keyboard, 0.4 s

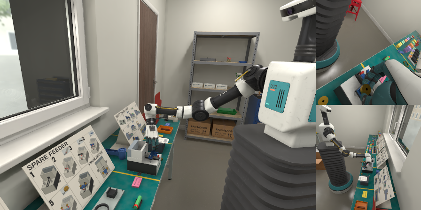R -1 548 965, 0 100 1, 19 1 -98, 16, tips 15 31 124, 24 62 125, 6 62 125, -10 43 56, -22 42 51. Base. Camera 1424, 1 27 96, 100 -4 0

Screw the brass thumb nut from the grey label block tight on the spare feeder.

> d2 e40 x15
